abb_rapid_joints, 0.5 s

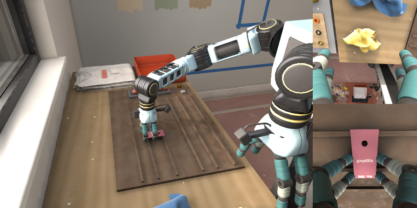R joints 62 30 -67 69 64 -88 -54, 564 -202 828, 0 0 -100, 3 100 0, 35, tips 19 -26 130, 19 26 130, -19 26 131, -19 -26 131. L joints 98 64 -79 114 -79 106 -38, 418 260 1071, 0 0 -100, 0 -100 0, 112, tips 19 66 131, 19 -66 131, -19 -66 131, -19 66 131. Torso joints 691. Base. Camera 704 509 1434, -20 -82 -54, -97 25 -1
T_ROB_R: MoveAbsJ [61.6,30.2,-66.6,69.1,64.3,-88.3,-54.0], vmax, fine, tool0;
T_ROB_R: g_MoveTo 35.3;
T_ROB_R: Set_thumb [18.5,-25.8,130.3];
T_ROB_R: Set_index [18.6,25.8,130.4];
T_ROB_R: Set_middle [-18.6,25.7,130.5];
T_ROB_R: Set_ring [-18.6,-25.7,130.6];
T_ROB_L: MoveAbsJ [98.3,64.1,-78.5,113.8,-78.8,105.7,-38.3], vmax, fine, tool0;
T_ROB_L: g_MoveTo 111.7;
T_ROB_L: Set_thumb [18.6,66.1,131.0];
T_ROB_L: Set_index [18.6,-66.1,131.0];
T_ROB_L: Set_middle [-18.6,-66.1,131.0];
T_ROB_L: Set_ring [-18.6,66.1,131.0];
Set_torso [690.7];
Set_base [0.0,0.0,0.0];

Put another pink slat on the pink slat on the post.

T_ROB_R: MoveAbsJ [66.9,38.1,-62.1,79.0,69.4,-98.7,-53.3], vmax, fine, tool0;
T_ROB_R: g_MoveTo 20.7;
T_ROB_R: Set_thumb [18.5,-20.0,129.4];
T_ROB_R: Set_index [18.6,15.9,128.4];
T_ROB_R: Set_middle [-18.6,15.9,128.6];
T_ROB_R: Set_ring [-18.6,-14.9,128.7];
T_ROB_L: MoveAbsJ [98.3,64.0,-78.5,113.8,-78.7,105.8,-38.3], vmax, fine, tool0;
Set_base [0.1,0.1,0.0];
